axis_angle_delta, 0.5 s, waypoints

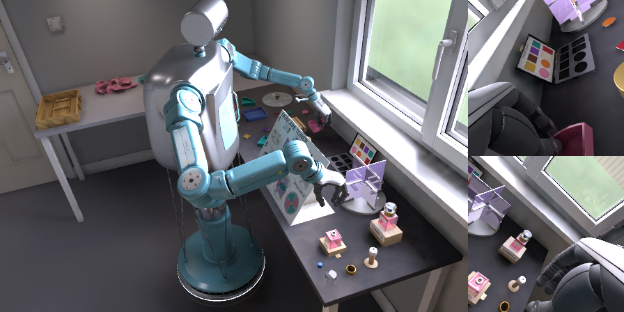R 520 -389 1062, 0 0 -100, 91 42 0, 21, tips 15 29 125, 21 65 126, 4 65 125. L 482 403 830, 0 0 -100, -88 48 1, 0, tips 16 -37 124, 21 -51 125, 4 -50 125. Base. Camera 494 -1240 1844, -23 78 -58, 97 22 -8

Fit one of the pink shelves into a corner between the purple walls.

right position: 0.0 0.0 0.0; gripper: 2.1; thumb: 0.0 0.0 0.0; index: 0.0 0.0 0.0; middle: 0.0 0.0 0.0
left position: 5.3 -7.8 14.6; rotation: 0.01 -0.02 1.00 20.5; thumb: 0.1 -1.1 -0.4; index: -0.1 0.7 -0.3; middle: 0.0 0.4 -0.2
base: 0.0 0.0 -0.1
